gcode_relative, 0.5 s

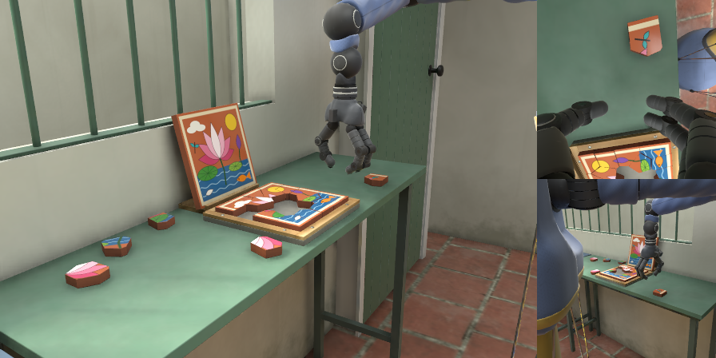R 470 -466 863, 2 1 -100, -58 82 0, 56, tips 0 -40 164, 15 39 166, -15 39 166. Base. Camera 753 712 1189, -7 -96 -28, -100 8 -2

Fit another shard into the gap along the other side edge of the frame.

G91 G1 X-73.6 Y-27.5 Z-2.3 A0.2 B0.1 C-49.6 S56.0
